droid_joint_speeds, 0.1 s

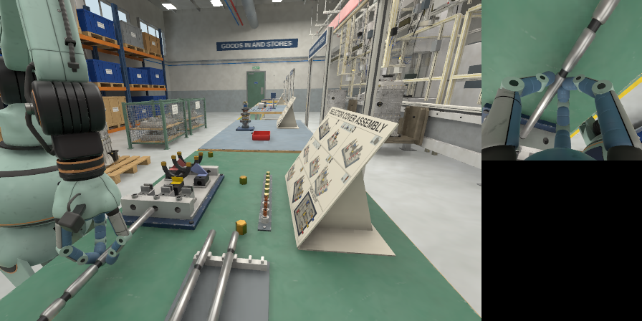R joints 35 38 114 4 23 141, 353 -268 850, -1 -3 -100, -100 0 1, 7, tips 0 -19 146, 6 6 141, -5 6 141. Torso joints 305. Base. Camera 646 -556 1120, -14 95 -29, 99 14 -2

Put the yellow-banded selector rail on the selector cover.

[-0.08, -0.02, 0.10, -0.17, -0.15, 0.28, 1.00, 0.000, 0.000, 0.000, 0.000, 0.000, 0.000, 0.000, 0.000, 0.000, 0.000, 0.000, 0.000, 0.00]
